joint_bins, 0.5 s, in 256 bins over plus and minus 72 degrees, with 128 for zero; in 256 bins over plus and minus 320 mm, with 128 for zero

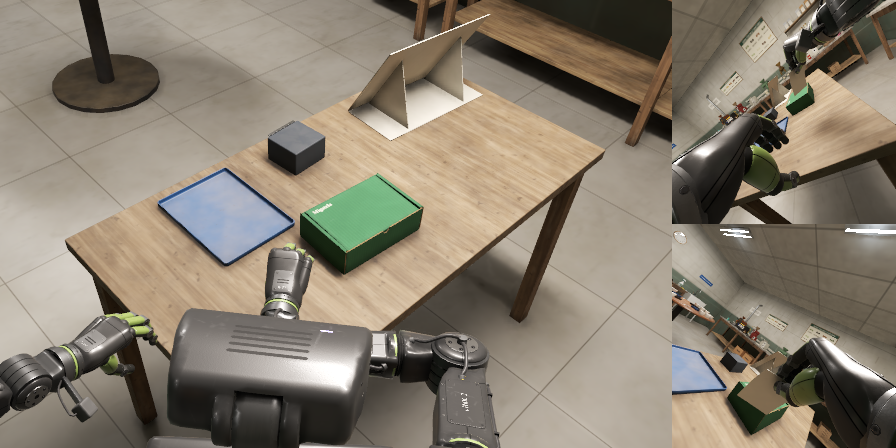R joints 69 12 -87 104 -20 -95 86, 566 28 1033, 79 -6 -61, 61 -3 79, 0, tips 15 39 124, 21 51 125, 4 50 124, -12 46 121, -28 49 109. L joints 84 96 -106 130 70 -7 6, 405 276 951, 39 -27 -88, -72 50 -47, 44, tips 15 -17 125, 21 -76 125, 4 -77 125, -13 -78 121, -28 -79 109. Torso joints 413. Base. Camera -259 -43 1921, 73 -2 -69, 2 -100 5

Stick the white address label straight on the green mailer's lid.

128 129 128 129 128 128 128 0 128 128 128 128 128 128 128 128 128 128 128 128 128 128 128 128 128 128 128 127 127 129 117 128 128 128 128 128 128 128 128 128 128 128 128 128 128 128 128 134 111 133
